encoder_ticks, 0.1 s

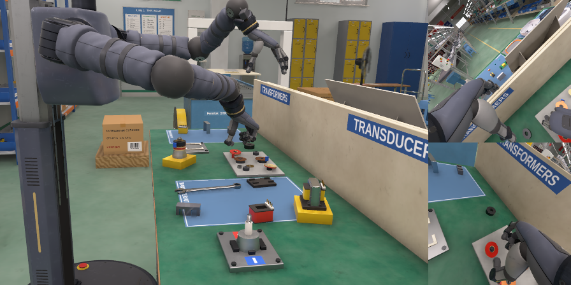R joints 77 29 -94 97 65 -48 36, 528 7 41, -13 7 -99, 74 67 -5, 28, tips 16 17 107, 16 76 108, 6 44 74, -10 40 66, -21 39 59. L joints 86 25 -63 92 53 -97 55, 617 89 284, 0 0 -100, -100 0 0, 96, tips 15 12 123, 21 -106 124, 4 -106 125, -13 -107 122, -28 -104 102. Torso joints 659. Base. Camera 464 -1218 358, -1 97 -24, 100 2 2
2922,2377,975,3150,2787,1506,2457,28,16,17,107,16,76,108,6,44,74,-10,40,66,-21,39,59,3022,2334,1337,3095,2654,946,2679,96,15,12,123,21,-106,124,4,-106,125,-13,-107,122,-28,-104,102,659,0,0,2048

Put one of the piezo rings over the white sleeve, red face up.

2917,2375,975,3148,2784,1507,2465,28,16,18,107,17,76,108,7,44,74,-10,40,66,-21,39,59,3022,2334,1337,3094,2654,946,2678,96,15,12,123,21,-106,124,4,-106,125,-13,-107,122,-28,-104,102,659,0,0,2048
